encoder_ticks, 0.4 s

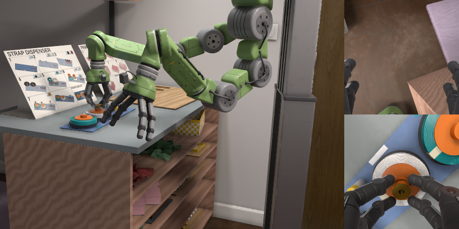R joints -18 60 0 45 133 131 116, 665 -1 68, 0 0 -100, 82 57 1, 17, tips 18 -17 147, 18 17 147, -18 16 147, -18 -17 146. L joints 45 -10 65 77 129 136 -130, 425 542 132, 30 29 -91, 82 -57 8, 126, tips 18 74 147, 18 -74 147, -18 -74 147, -18 74 147. Torso joints 674. Base. Camera 182 1621 449, 10 -96 -24, -99 -11 3
1838,2726,2049,2555,3559,3534,3373,17,18,-17,147,18,17,147,-18,16,147,-18,-17,146,2562,1930,2784,2929,3519,3594,568,126,18,74,147,18,-74,147,-18,-74,147,-18,74,147,674,0,0,2048

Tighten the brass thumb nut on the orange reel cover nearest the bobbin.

1838,2712,2097,2509,3570,3520,2797,17,18,-16,147,18,17,147,-18,17,147,-18,-17,146,2562,1930,2784,2929,3519,3594,568,126,18,74,147,18,-74,147,-18,-74,147,-18,74,147,674,0,0,2048
